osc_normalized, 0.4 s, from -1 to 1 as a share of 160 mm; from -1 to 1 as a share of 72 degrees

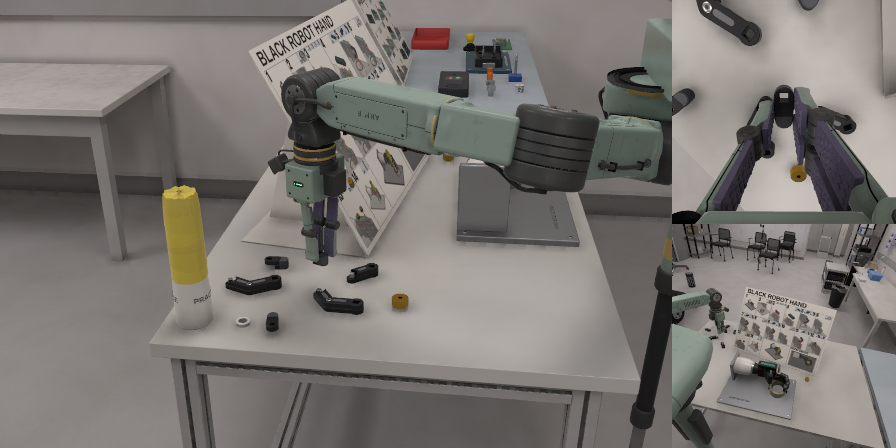R 720 125 76, 0 0 -100, -45 -90 0, 17. Base. Camera 512 1155 609, 15 -89 -43, -99 -16 -2

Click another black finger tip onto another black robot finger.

[-0.015, 0.044, -0.034, 0.000, 0.000, 0.556, 1.00, 0.000, 0.000, 0.000]
